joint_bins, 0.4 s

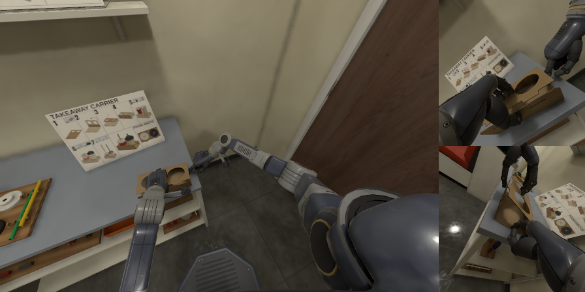R joints 25 51 -74 56 95 -60 -74, 527 -21 -1, 1 16 -99, 5 99 16, 0, tips 33 78 95, 29 110 122, 6 40 64, -10 37 59, -22 37 55. L joints 8 -10 -26 117 -26 -57 25, 453 134 74, 30 3 -95, -95 -9 -30, 50, tips 15 -15 124, 21 -79 125, 4 -80 125, -12 -76 122, -27 -79 110. Torso joints 598. Base. Camera 107 -19 657, 64 -16 -75, -24 -97 0

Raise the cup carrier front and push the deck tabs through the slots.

128 128 128 128 128 128 128 0 128 128 128 128 128 127 128 128 128 128 128 128 128 128 128 128 123 128 130 126 131 129 189 128 135 128 128 124 128 128 124 128 128 122 128 129 122 127 128 128 128 128
